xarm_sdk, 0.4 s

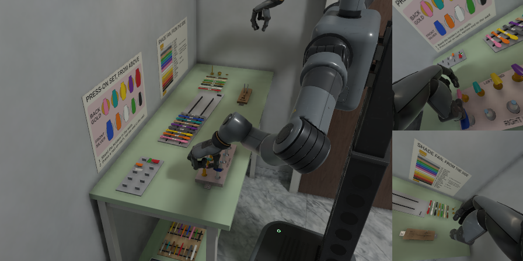R 437 -423 353, -1 0 -100, 97 -25 0, 22, tips 17 28 124, 25 66 125, 6 66 124, -13 40 66. L 384 282 53, 0 -7 -100, -94 -34 3, 15, tips 17 -24 108, 26 -67 109, 6 -44 72, -13 -40 64. Base. Camera -5 1107 790, 38 -75 -54, -89 -45 0
right.set_servo_cartesian([436.6, -423.3, 352.8, -179.7, 0.2, 75.3])
right.set_gripper_position(191)
right.move_thumb(16.8, 27.8, 123.6)
right.move_index(25.2, 65.8, 124.7)
right.move_middle(5.6, 65.9, 124.1)
right.move_ring(-13.1, 40.3, 66.3)
left.set_servo_cartesian([383.6, 282.4, 52.9, 178.5, -3.9, -69.8])
left.set_gripper_position(135)
left.move_thumb(16.6, -23.7, 107.9)
left.move_index(25.8, -66.9, 108.6)
left.move_middle(5.6, -43.9, 72.3)
left.move_ring(-13.1, -40.2, 64.4)
base.move(0.0, 0.0, 0.0)

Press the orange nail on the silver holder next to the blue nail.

right.set_servo_cartesian([436.6, -423.4, 352.7, -179.7, 0.2, 75.4])
right.set_gripper_position(194)
right.move_thumb(17.0, 26.9, 123.6)
right.move_index(25.3, 65.8, 124.7)
right.move_middle(5.6, 66.0, 124.0)
right.move_ring(-13.3, 40.3, 66.4)
left.set_servo_cartesian([400.5, 287.6, 81.7, 178.5, -3.4, -69.8])
left.set_gripper_position(132)
left.move_thumb(17.6, -24.7, 107.9)
left.move_index(25.5, -67.4, 108.6)
left.move_middle(5.6, -44.0, 74.5)
left.move_ring(-13.1, -40.2, 66.4)
base.move(0.1, 0.0, 0.0)
